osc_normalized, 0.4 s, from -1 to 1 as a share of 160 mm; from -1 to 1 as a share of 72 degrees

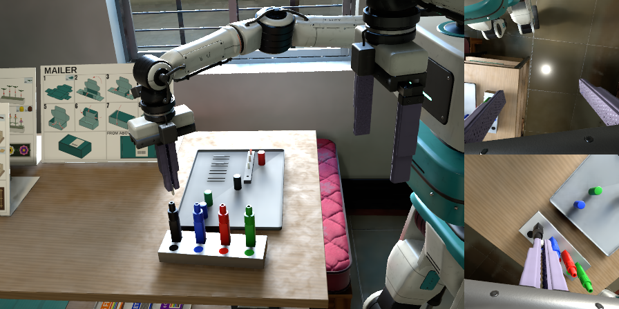R 623 -144 965, -1 0 -100, -95 -32 1, 4. L 310 208 1200, 0 0 -100, 0 100 0, 128. Base. Camera 599 831 1591, -10 -86 -51, -99 16 -7

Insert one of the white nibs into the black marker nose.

[0.025, 0.031, -0.016, 0.000, 0.000, 0.000, 1.00, 0.000, 0.000, 0.000, 0.000, 0.000, 0.000, -1.00, 0.000, 0.000, 0.000]
